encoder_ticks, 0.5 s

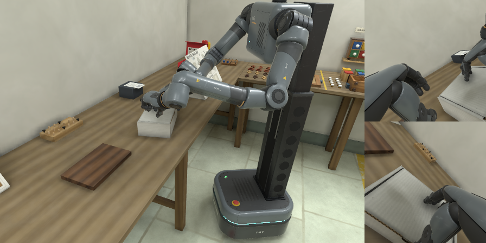R joints 38 13 -62 85 5 -84 82, 560 43 873, -5 1 -100, 97 -22 -5, 96, tips 17 -13 122, 29 102 125, 6 114 123, -18 107 121. L joints 17 31 2 89 80 -65 -38, 624 243 959, 13 -45 -88, -70 58 -41, 39, tips 17 -19 124, 26 -75 125, 6 -75 124, -13 -40 67. Torso joints 738. Base. Camera 604 1160 1395, -10 -88 -47, -99 10 2
2482,2196,1338,3013,2110,1089,2984,96,17,-13,122,29,102,125,6,114,123,-18,107,121,2244,2404,2065,3061,2960,1305,1611,39,17,-19,124,26,-75,125,6,-75,124,-13,-40,67,738,0,0,2048

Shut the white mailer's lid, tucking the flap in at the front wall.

2486,2199,1364,3047,2136,1048,2962,78,17,0,124,27,91,125,6,93,125,-17,94,121,2243,2422,2051,3061,2977,1319,1614,17,17,-30,121,26,-69,123,6,-68,123,-13,-40,66,738,0,0,2048
